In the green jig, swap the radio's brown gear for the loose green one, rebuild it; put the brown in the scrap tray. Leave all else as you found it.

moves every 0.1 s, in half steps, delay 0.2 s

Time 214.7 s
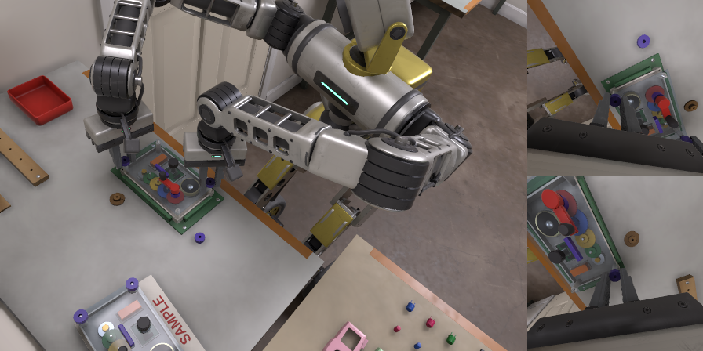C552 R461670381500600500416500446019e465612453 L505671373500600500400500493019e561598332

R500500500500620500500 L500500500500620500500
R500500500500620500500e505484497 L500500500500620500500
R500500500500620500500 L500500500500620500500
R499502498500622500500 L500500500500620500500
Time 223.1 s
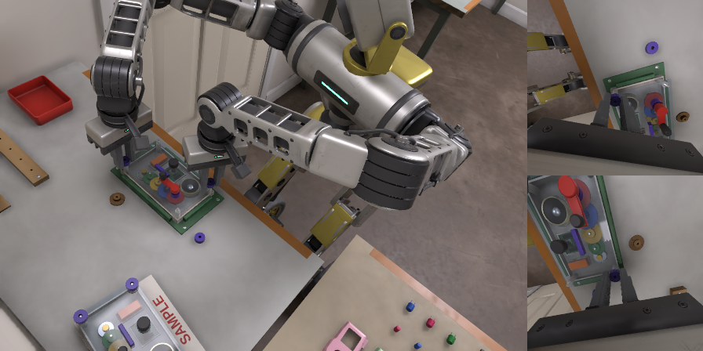C552 R461671381500600500429500430017e465612453 L505671373500600500404500473017e561598332

R500500500500620500500e505482497 L499500498500620500500
R500500500500620500500 L499500498500620500500
R500500500500620500500 L499500498500620500500
R500500500500620500500 L499500498500620500500e497516495
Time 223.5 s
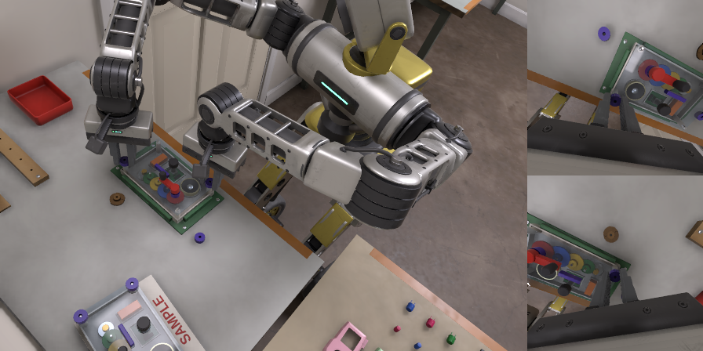C552 R461671381500600500400500509017e465610452 L505671373500600500417500556017e560604329

R500500500500622500500 L499500498500620500500
R500500500500622500500 L497500499500620500500
R500500500500620500500e506484499 L498500501500620500500
R500500500500620500500 L498500501500622500500
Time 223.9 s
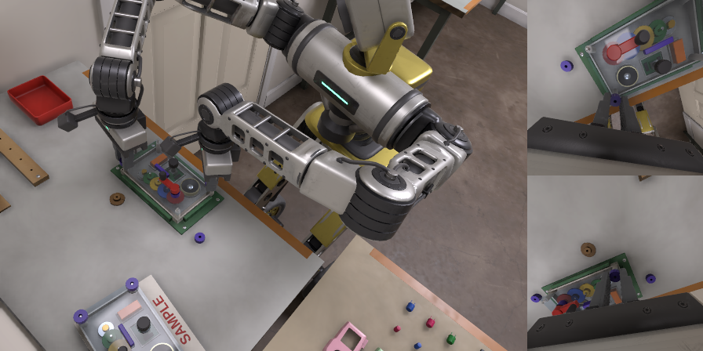C552 R461671381500600501445500584017e466607452 L505671373500600500492500600017e560608327

R500500500500620500500 L500500500500622500500
R500500500500620500500 L500500500500620500500
R500500500500620500500e509480495 L500500500500620500500
R500500500500612500510 L500500500500612500510
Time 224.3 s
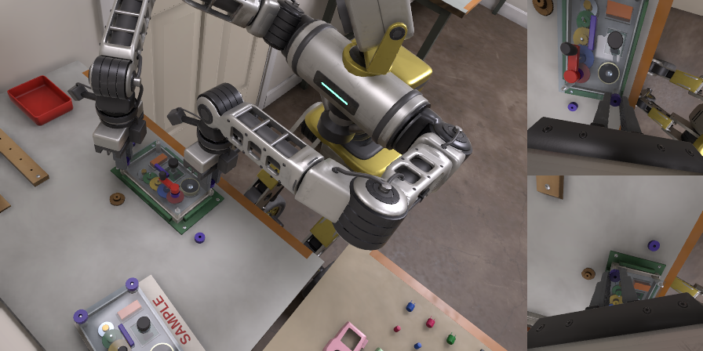C552 R461671381500600500531500595017e467604452 L505671373500600500573500568017e559613326

R500500500500570500508 L500500500500570500508
R500500500500526500500 L500500500500526500500
hold
R500500500500492500500 L500500500500492500500
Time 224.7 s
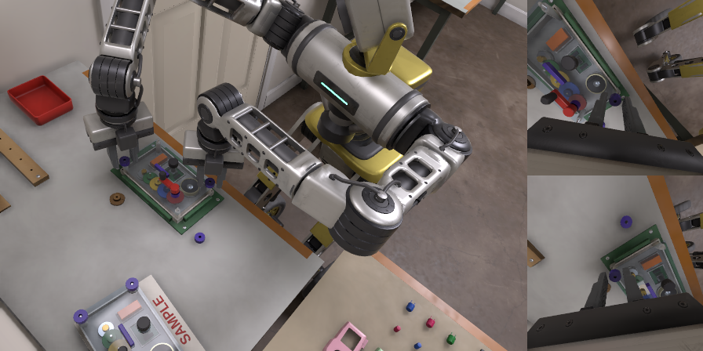C552 R461671381500600500587500549026e469601451 L505671373500600500600500501025e559616326

R500500500500450500500 L500500500500450500500e503488501
R500500500500406500500 L500500500500406500500
R500500500500384500500 L500500500500384500500
R500502500500380500500 L500500500500380500500
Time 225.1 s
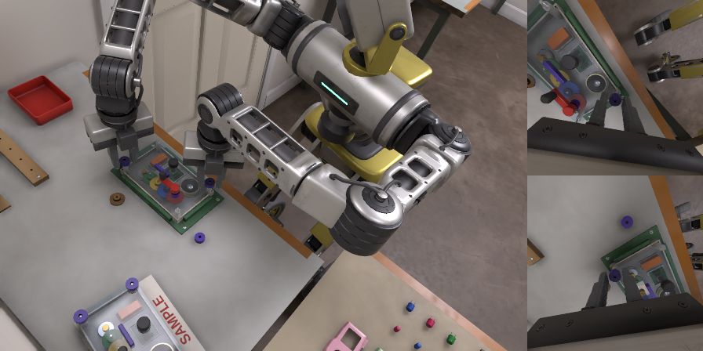C552 R461671381500600500580500560025e469601451 L505671373500600500599500514025e559615326

R500502500500380500500 L500500500500380500500
R500500500500380500500e497510502 L498500501500380500500e501478506
R500500500500380500500 L501500502500380500500
R500498500500380500500 L500500500500380500500
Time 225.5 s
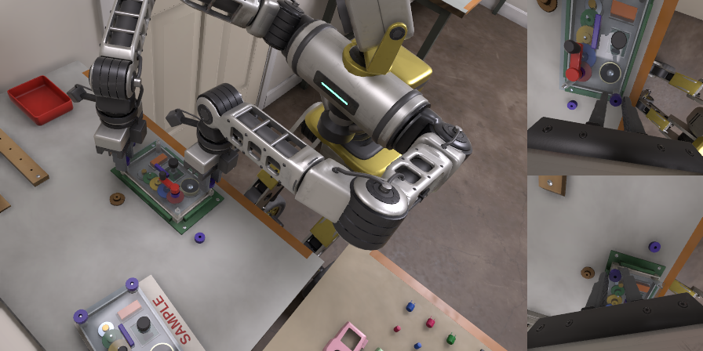C552 R461671381500600500505500600025e467606452 L505671373500600500553500585025e559612326

R500500500500380500500 L500500500500380500500
R500500500500380500500 L500500500500380500500
R500500500500380500500e497508504 L500500500500380500500
R500500500500380500500 L500500500500380500500
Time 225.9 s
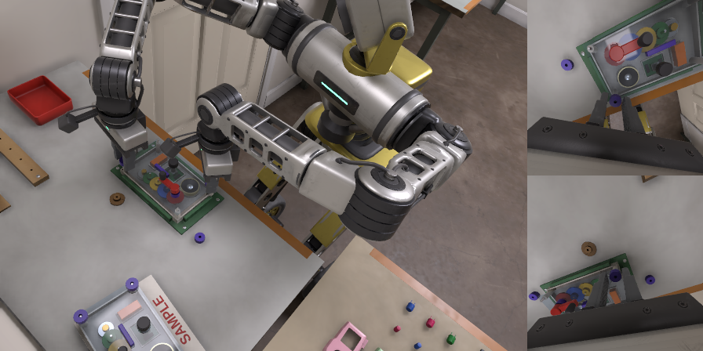C552 R461671381500600501425500567025e466609452 L504671373500600500467500594025e560607328

R500500500499380498500 L500500500500378500500e503470514
R500500500499380498500 L500500500499378498500
R499500498500380500500 L500498500500380500500
R500500500500386500475e498504501 L500498500500390500475
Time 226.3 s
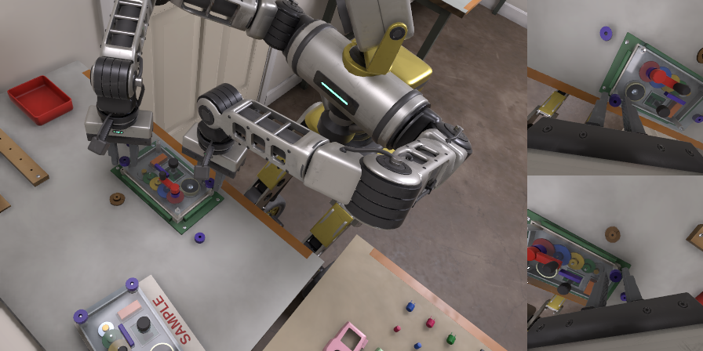C552 R461671381500600500401500484025e465611453 L505671373500600500405500533025e561602330

R500500500500428500500 L500500500500430500500
L500500500500474500500
R500500500500496500500
R500500500500508500500 L500500500500508500500
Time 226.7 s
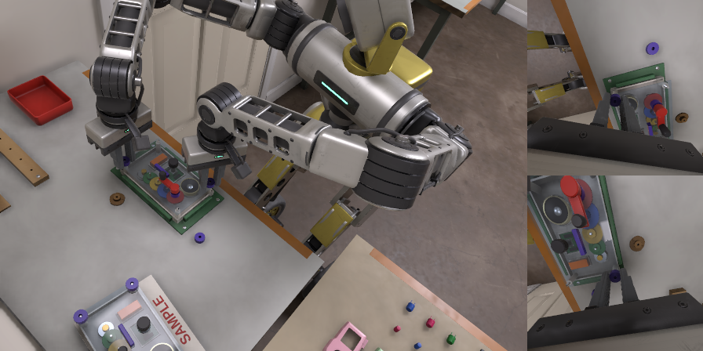C552 R461671381500600500439500421018e465613453 L505671373500600500408500460018e561597332

R500500500500550500500 L500500500500550500500
R500500500500594500500 L500500500500594500500
R500500500500616500500 L500500500500616500500
R500500500500620500500e503488498 L500500500500620500500
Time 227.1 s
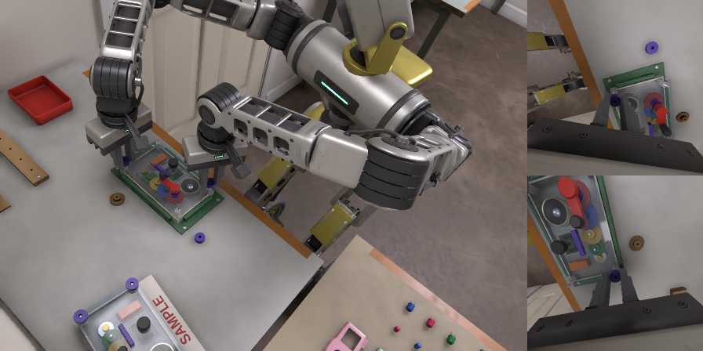C552 R461671381500600500429500430018e465612453 L505671373500600500404500473018e561598332

R500500500500620500500 L500500500500620500500
R500500500500620500500 L500502500500620500500
R500500500500620500500e505484497 L500502500500620500500
R500500500500620500500 L500502500500620500500
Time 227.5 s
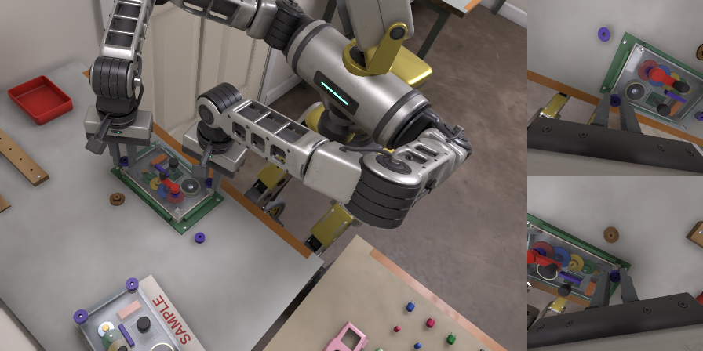C552 R461671381500600500400500509018e465610453 L505671373500600500417500556018e560604329

R500500500500620500500 L500500500500620500500
R500500500500622500500 L500500500500620500500
R500500500500622500500 L500502500500622500500
R502500499500620500500e506480494 L500502500500622500500e499512498
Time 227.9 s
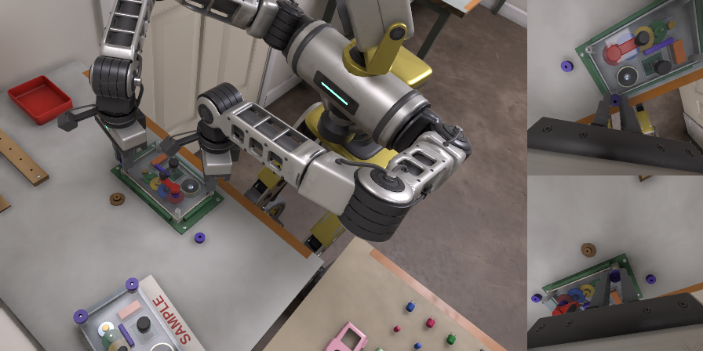C552 R461671381500600500445500583018e466608452 L505671373500600500492500600018e560609327

R502500499502620499500 L500502500500620500500
R502500499500620500500 L500502500500620500500
R500500500500620500500 L500502500500620500500
R500500500500612500500 L499502498500612500500
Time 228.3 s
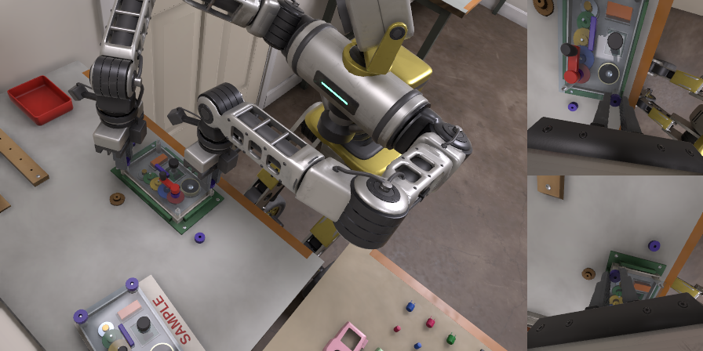C552 R461671381500600500531500595018e467604452 L505671373500600500573500569018e559612326

R500500500500570500500 L499502498500570500500
R500500500500526500500 L499502498500526500500
hold
hold
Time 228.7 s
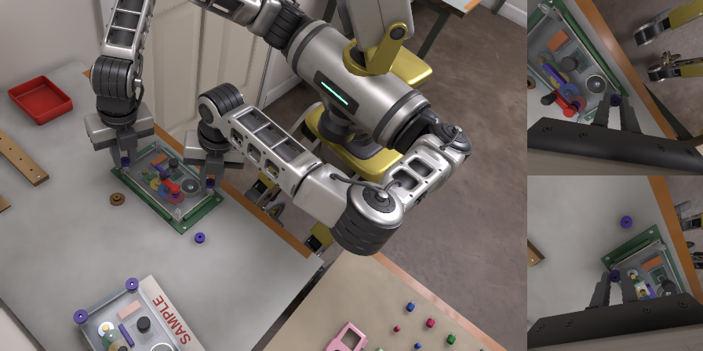C552 R461671381500600500587500549018e468602451 L505671373500600500600500501018e559615325

R500500500500500500510 L499502498500498500510
R500500500500500500508 L499502498500498500508
hold
R500500500
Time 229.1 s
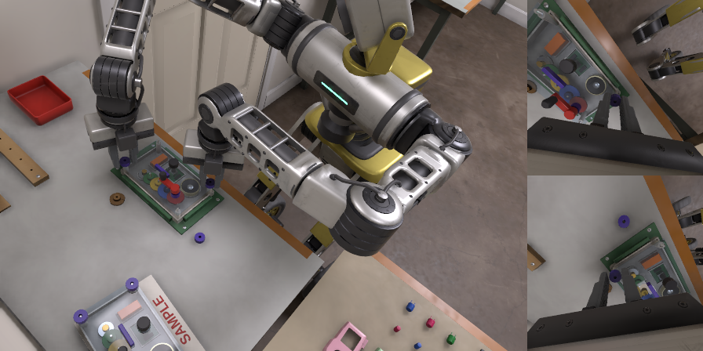C552 R461671381500600500588500547028e468602451 L505671373500600500600500499026e559616325

R500500500500492500500 L501498502500492500500
R500500500500450500500e499502498 L500498500500450500500
R500500500500406500500 L498500501500406500500
R500500500500384500500 L498500501500386500500
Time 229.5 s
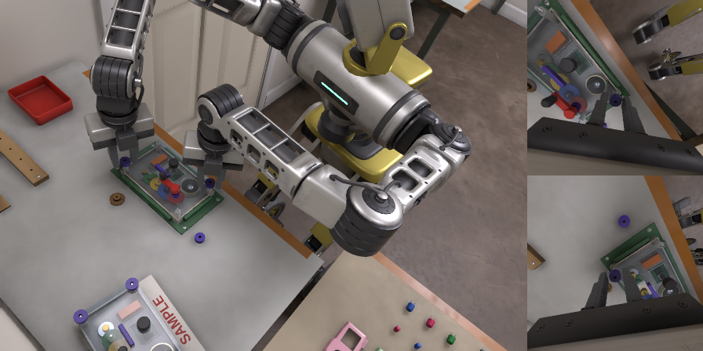C552 R461671381500600500587500549026e468602451 L505671373500600500600500502026e559615325

R500502500500380500500 L500500500500380500500
R500502500500380500500 L500500500500380500500e503478505
R500500500500380500500 L500500500500380500500
R500500500500380500500e497508499 L501500502500380500500
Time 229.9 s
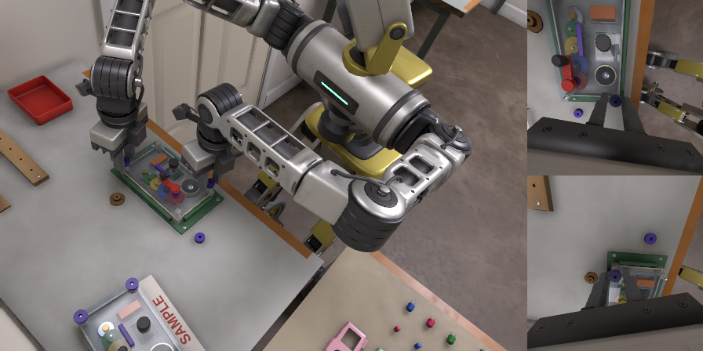C552 R461671381500600500527500596026e467605452 L504671373500600500570500571026e559613326

R500500500500380500500 L500500500500380500500
R500500500500380500500 L500500500500380500500
R498500501500380500500 L500498500500380500500
R500500500500380500500 L500500500500380500500
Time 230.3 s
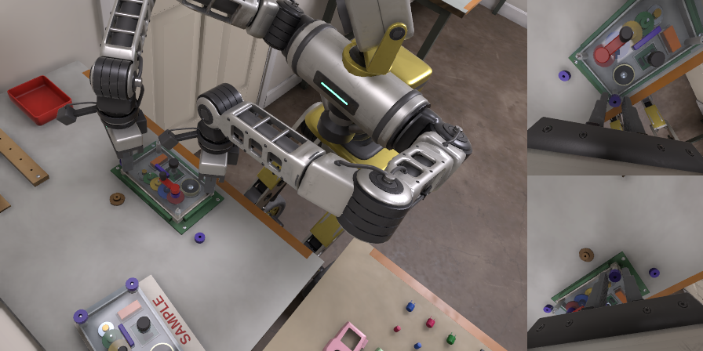C552 R461671381500600500442500581026e466607452 L505671373500600500488500599026e560608327

R500500500500380500500e497508499 L500500500500380500500e503472510
R500500500500380500500 L500500500500380500500
R500500500500380500500 L500498500500380500500
R500500500500380500500 L500500500500380500500
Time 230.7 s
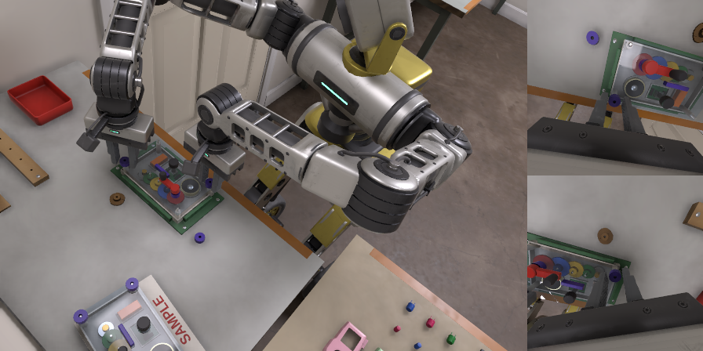C552 R461671381500600500400500506026e465610453 L504671373500600500415500553026e560604329

R500500500500388500474 L500500500500388500474
R500500500500428500500 L500500500500428500500
hold
R500500500500496500500 L500500500500496500500
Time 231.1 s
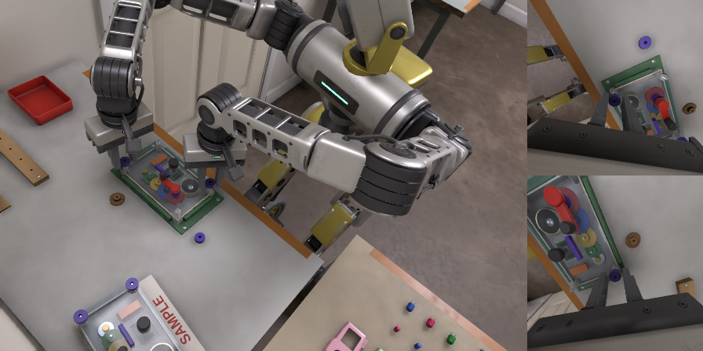C552 R461671381500600500431500427019e464613453 L505671373500600500405500469019e561598332

R500500500500508500500 L500500500500508500500
R500500500500550500500e503488498 L500500500500550500500
R500500500500594500500 L500500500500594500500
R500500500500616500500 L500500500500616500500
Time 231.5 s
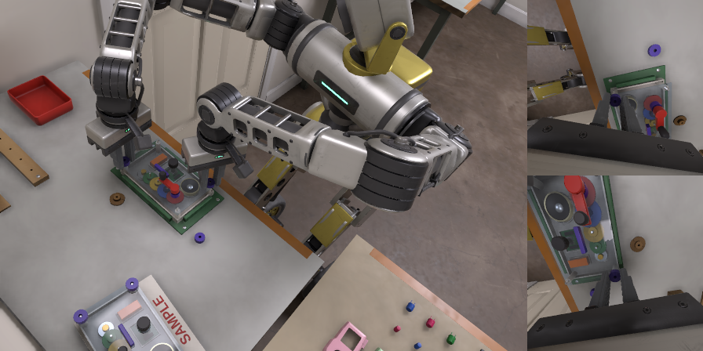C552 R461671381500600500439500421019e464614453 L505671373500600500408500460019e561598332

R500500500500620500500 L500500500500620500500
R500500500500620500500e503486498 L500500500500620500500
R500500500500620500500 L500500500500620500500
R500500500500620500500 L500500500500620500500
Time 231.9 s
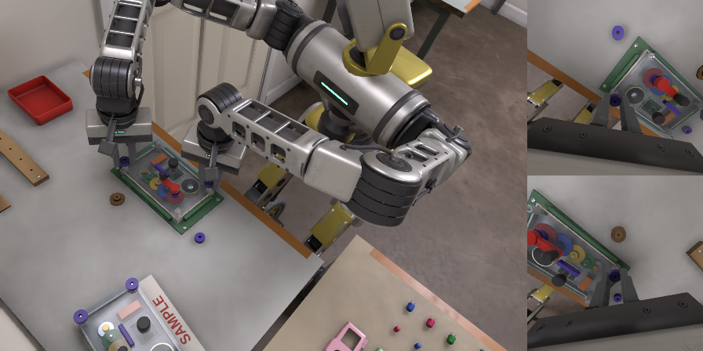C552 R461671381500600500401500487019e465611453 L505671373500600500407500536019e560603329

R500500500500620500500 L500500500500620500500
R500500500500620500500e505484497 L500500500500620500500e497516495
R500500500500622500500 L500500500500620500500
R500500500500622500500 L500500500500622500500
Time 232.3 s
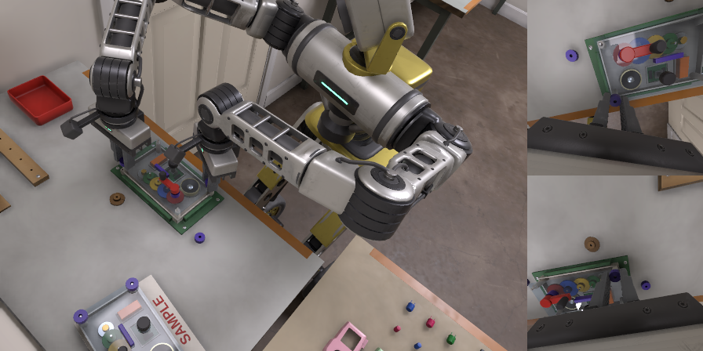C552 R461671381500600500428500569019e466609452 L505671373500600500470500595019e560608327

R500500500500620500500 L500500500500622500500
R500500500500620500500e508482493 L500500500500620500500
R500500500500620500500 L500500500500620500500
R500500500500620500500 L500500500500620500500
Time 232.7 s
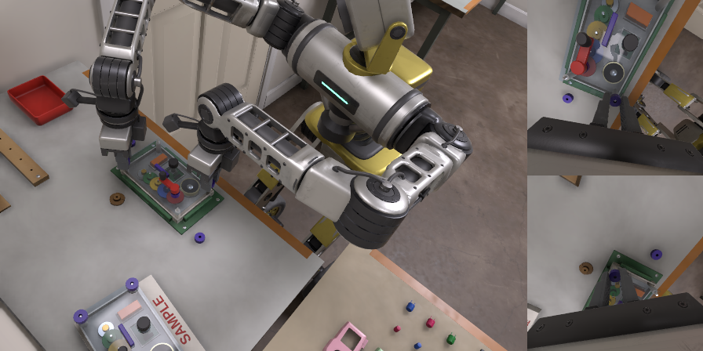C552 R461671381500600500509500600019e467606452 L505671373500600500556500583019e559612326

R500500500500612500510 L500500500500612500510
R500500500500572500507 L500500500500570500507
L500500500500526500500
hold
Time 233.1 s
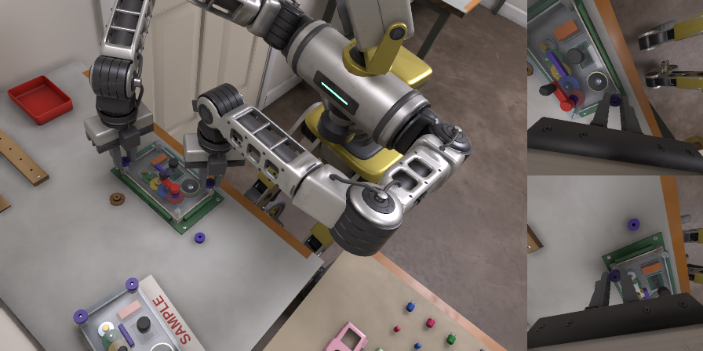C552 R461671381500600500582500557027e468602451 L505671373500600500599500511027e559616325

R500500500500492500500 L500500500500492500500
R500500500500450500500 L500500500500450500500e503488501
R500502500500406500500 L500500500500406500500
R500500500500384500500e496512500 L500500500500384500500
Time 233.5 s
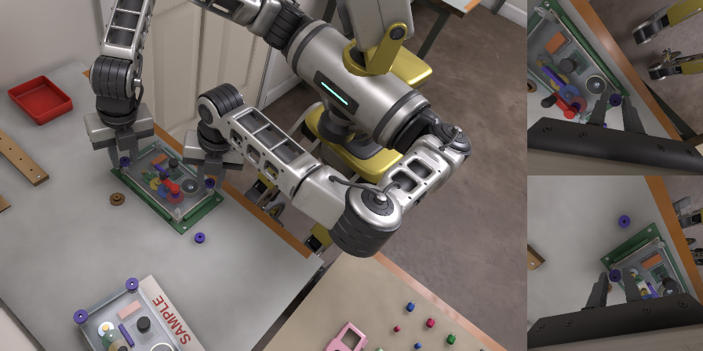C552 R461671381500600500587500549026e468602451 L505671373500600500600500501026e559616325

R499500498500380500500 L500500500500380500500
R500500500500380500500 L500500500500380500500
R500500500500380500500 L500500500500380500500e501478506
R500500500500380500500 L500500500500380500500
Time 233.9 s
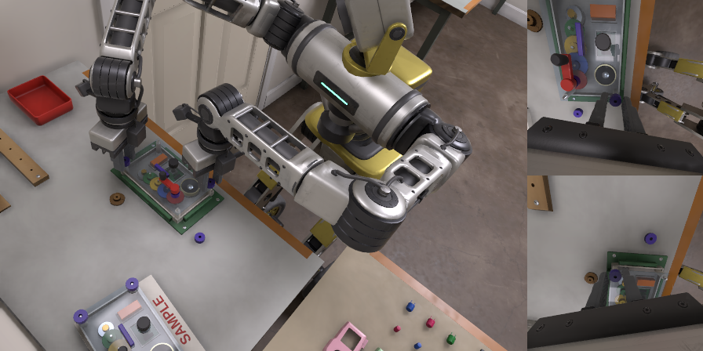C552 R461671381500600500527500596026e467605452 L505671373500600500570500571026e559613326

R500500500500380500500 L500500500500380500500
R500502500500380500500e497510502 L500500500500380500500
R500500500500380500500 L500500500500380500500
R500498500500380500500 L500500500500380500500
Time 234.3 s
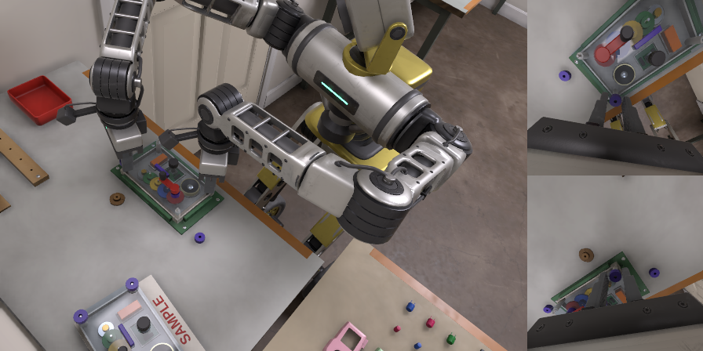C552 R461671381500600500442500582026e466608452 L505671373500600500488500599026e560609327

R500500500500380500500 L500500500500378500500
R500500500500380500500e497508502 L500500500500378500500e504472511
R500500500500378500500 L500500500500380500500
R500500500500378500500 L500500500500380500500
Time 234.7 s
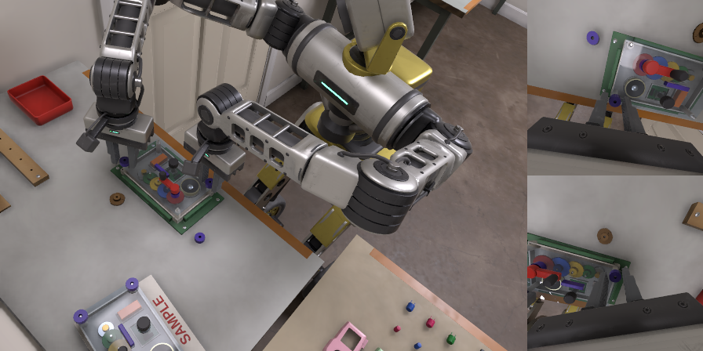C552 R461671381500600500400500506026e465611452 L504671373500600500415500553026e560604329

R500502500500388500474 L500500500500388500474
R500500500500430500500 L500500500500430500500
R500498500500474500500
L500500500500496500500
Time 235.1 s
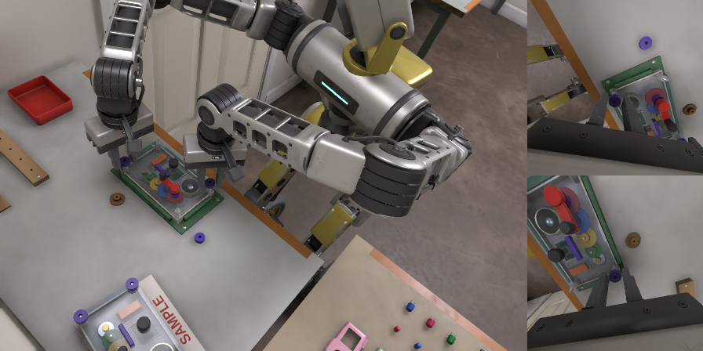C552 R461671381499600500432500427019e464613453 L505671373500600500405500469026e561599331

R500500500500508500500 L500500500500508500500
R500500500500550500500e503490501 L500500500500550500500
R500500500500596500500 L500500500500594500500
R500500500500616500500 L500500500500616500500
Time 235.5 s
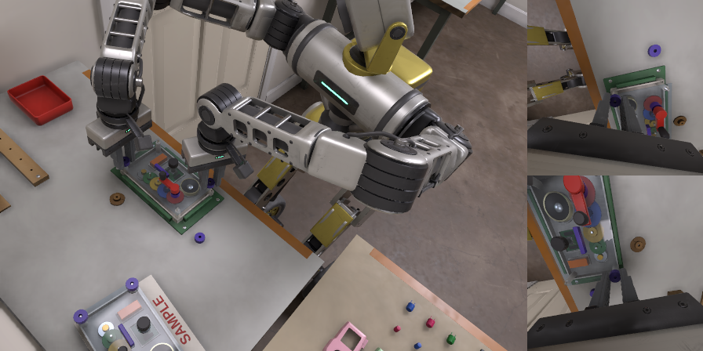C552 R461671381499600500439500421018e464614453 L505671373500600500408500460018e561598332

R500500500500620500500 L500500500500620500500
R500500500500620500500e504484500 L500500500500620500500
R500500500500620500500 L500500500500620500500
R500500500500620500500 L500500500500620500500
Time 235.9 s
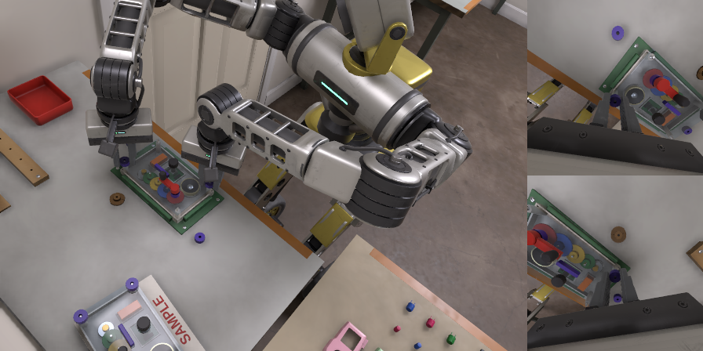C552 R461671381500600500401500487018e465612453 L505671373500600500407500537018e560603329

R500500500500620500500 L500500500500620500500
R500500500500620500500e505484497 L500500500500620500500
R500500500500620500500 L500500500500620500500
R500500500500622500500 L500500500500620500500
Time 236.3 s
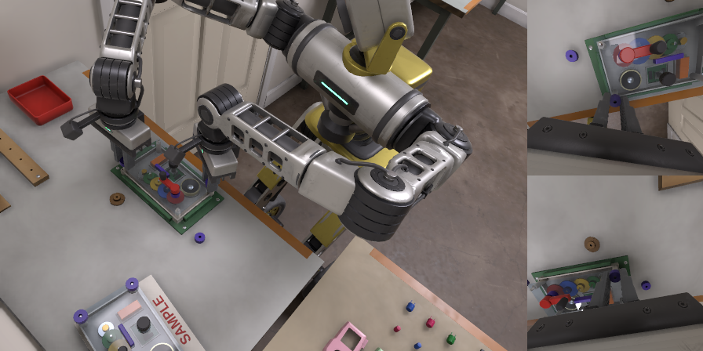C552 R461671381500600500428500569018e466609452 L504671373500600500470500595018e560609327

R500500500500622500500 L500500500500622500500e499508498
R500500500500620500500 L500500500500622500500
R500500500500620500500 L500500500500620500500
R499500498500620500500e509478495 L500500500500620500500
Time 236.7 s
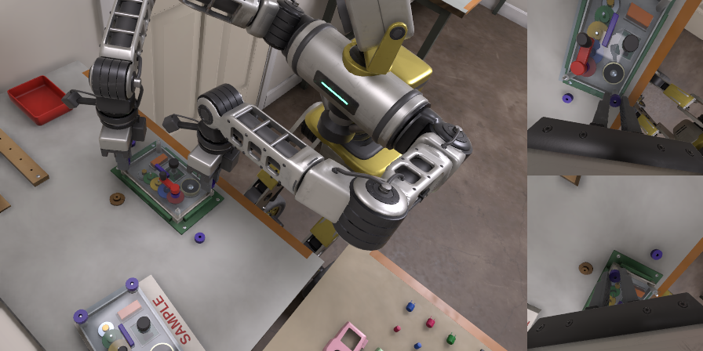C552 R461671381501600500509500600018e467606452 L505671373500600500556500583018e559612326

R499500498501612502500 L499500498500612500500
R500500500501570502500 L499500498500570500500
R500500500500526500500 L499500498500526500500
hold
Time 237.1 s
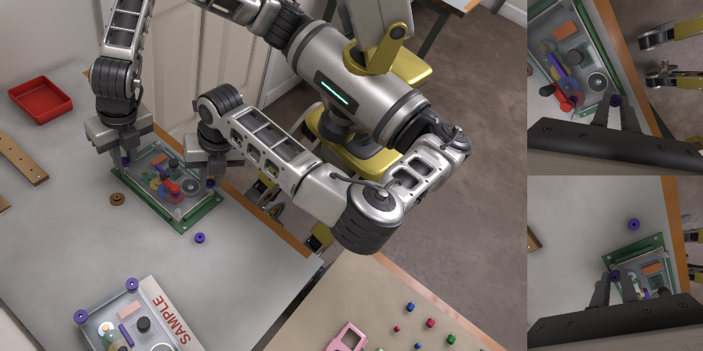C552 R461671381500600500582500557018e468602451 L505671373500600500599500511018e559615325

hold
R500500500500500500510 L499500498500498500510
R500500500500500500508 L499500498500498500507
hold
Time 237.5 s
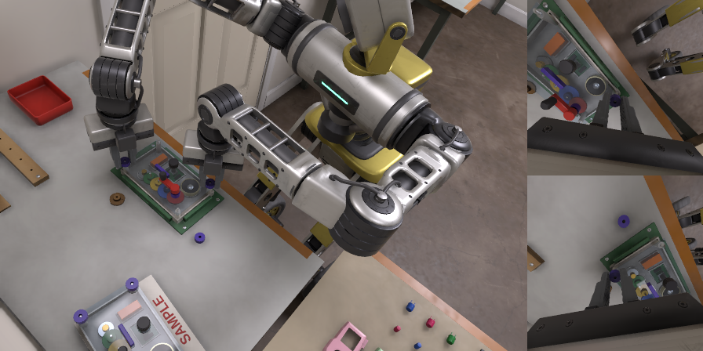C552 R461671381500600500588500547018e468601451 L505671373500600500600500499018e559616325

hold
R500500500500492500500 L500500500500492500500
R500500500500450500500 L500500500500450500500
R500500500500406500500 L500500500500406500500
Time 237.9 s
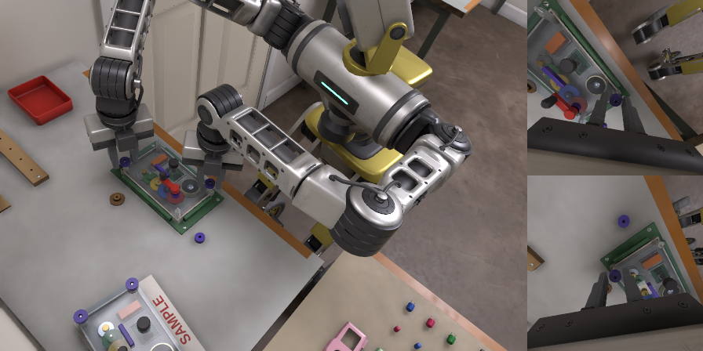C552 R461671381500600500588500547026e468601451 L505671373500600500600500499025e559616325

R500500500500384500500 L500500500500384500500
R500500500500380500500 L501500502500380500500
R500500500500380500500 L501500502500380500500
R500500500500380500500e497510502 L500500500499380498500
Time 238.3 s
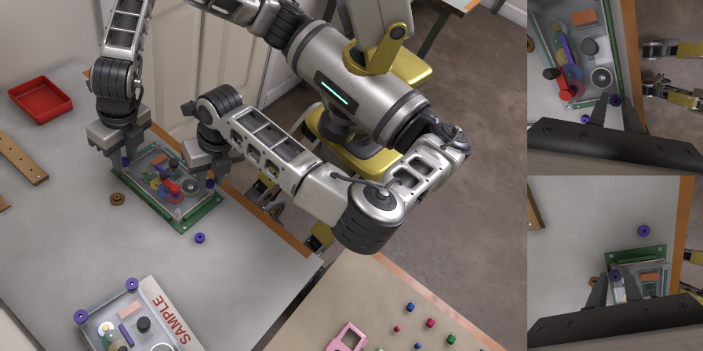C552 R461671381500600500548500588026e467604451 L504671373500600500584500554025e559614326

R500500500500380500500 L500500500500380500500e502474508
R500500500500380500500 L500500500500380500500
R500500500500380500500 L500498500500380500500
R500500500499380498500 L498500501500380500500
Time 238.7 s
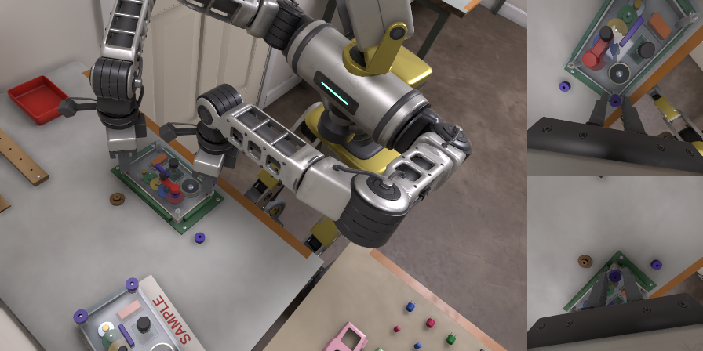C552 R461671381500600500462500592026e466607452 L505671373500600500510500599025e560610327

R500500500500380500500e497510502 L500500500500380500500
R498500501500380500500 L500500500500380500500
R500500500500378500500 L500500500500380500500
R500500500500380500500 L500500500500380500500
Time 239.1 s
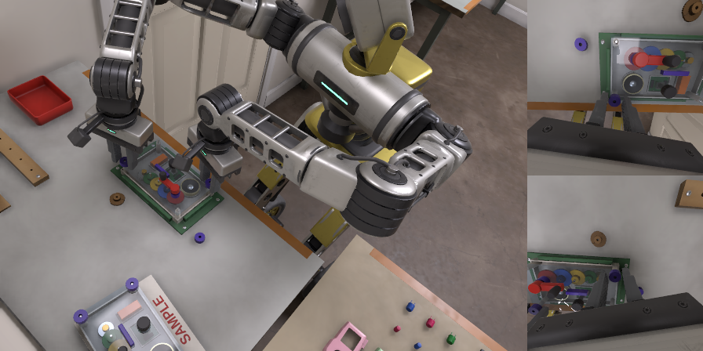C552 R461671381500600500404500528026e465610453 L504671373500600500429500571025e560605328

R502500499500380500500e498508501 L500500500500380500500
R500500500500388500474 L500500500500388500475
R500500500500430500500 L500500500500428500500
R500500500500474500500 L499498498500474500500
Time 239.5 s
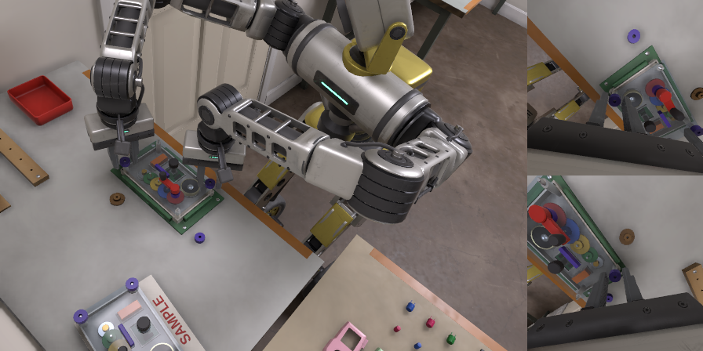C552 R461671381500600500418500442026e465613453 L505671373500600500401500489025e561600330

hold
R500500500500508500500 L500500500500508500500
R500500500500550500500 L500500500500550500500
R499500498500594500500e503488498 L500500500500594500500
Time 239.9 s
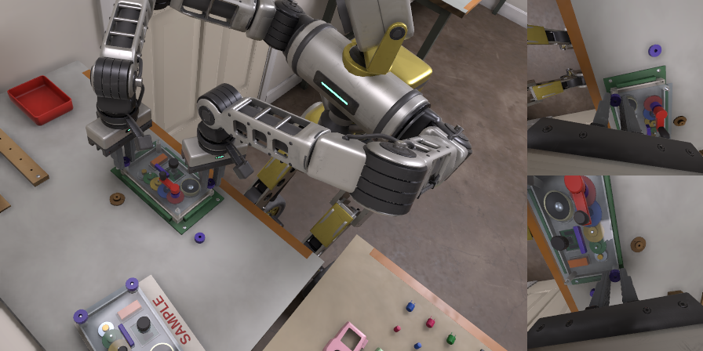C552 R461671381500600500440500420018e464614453 L505671373500600500409500458017e561599331

R499500498500616500500 L500500500500616500500
R500500500500620500500 L499500498500620500500
R500500500500620500500 L499498498500620500500
R500500500500620500500e503484498 L499500498500620500500e497516495
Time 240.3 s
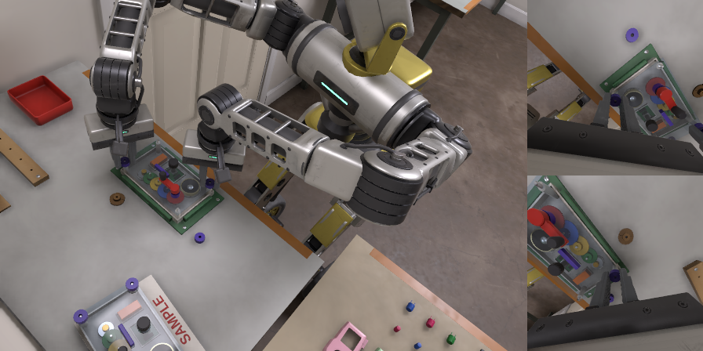C552 R461671381500600500406500465018e465612452 L505671373500600500401500515017e560603329

R500500500500620500500 L500500500500620500500
R500500500500620500500 L500500500500620500500
R500500500500622500500 L498500501500620500500
R500500500500614500500e505484497 L498500501500614500500
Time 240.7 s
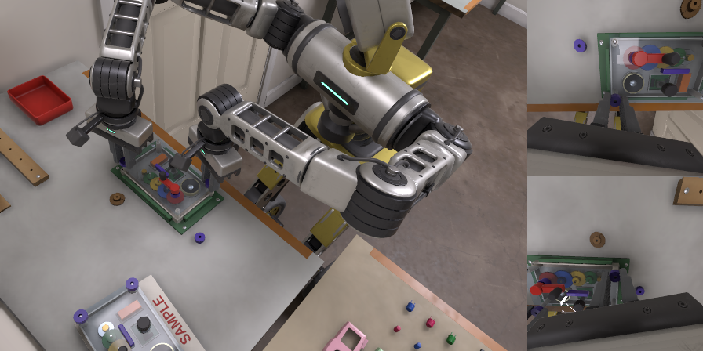C552 R461671381500600500414500551018e466609452 L505671373500600500449500586017e560607328

R500500500500572500500 L498500501500574500500
R500500500500528500500
hold
L500500500501504502500
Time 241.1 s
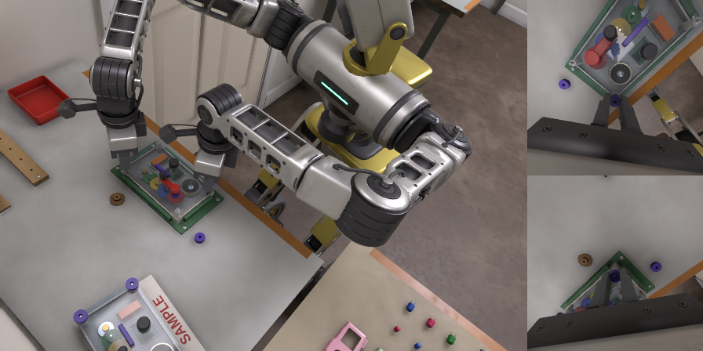C552 R461671381500600500470500595018e466607452 L505671373501600500520500598018e559611327

R499500498500504500500
hold
R499500498500510500500 L500500500500508500500
R500500500500534500500 L500500500500532500500
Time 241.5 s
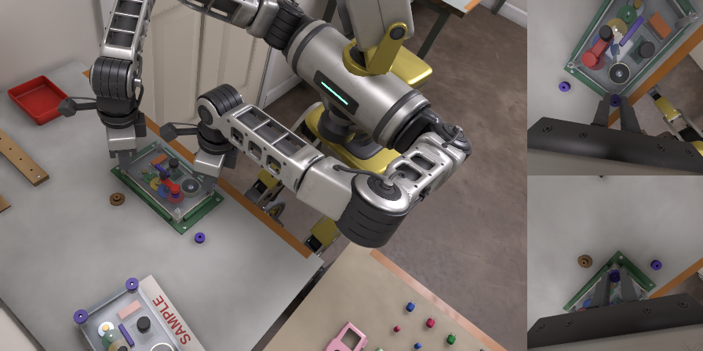C552 R461671381500600500472500596018e466607452 L505671373500600500522500598018e559611326

R500500500500554500500 L500500500500554500500
R501500497500542500500 L500500500500542500500
hold
hold
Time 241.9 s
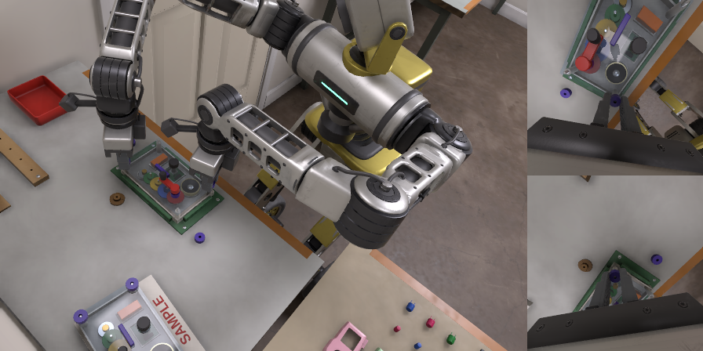C552 R461671381500600500491500600018e467606452 L505671373500600500540500592018e559612326

hold
R500500500500500500500
L500500500500504500500
hold
hold
R500500500500500500511 L500500500500504500511
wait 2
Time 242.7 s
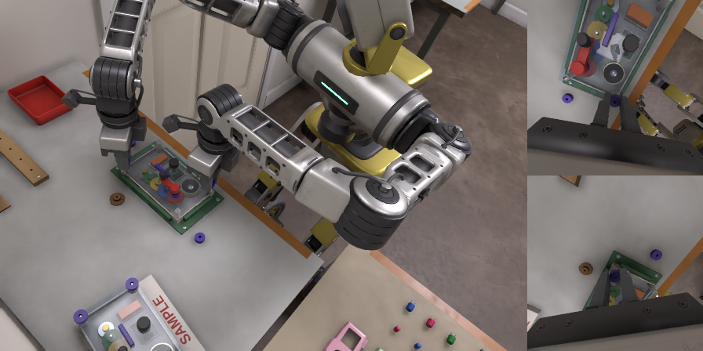C552 R461671381500600500498500600018e467606452 L505671373500600500546500589018e559612326

hold
hold
hold
R500480500 L500478500500498500500
R502460503500492500500 L501460493500488500500
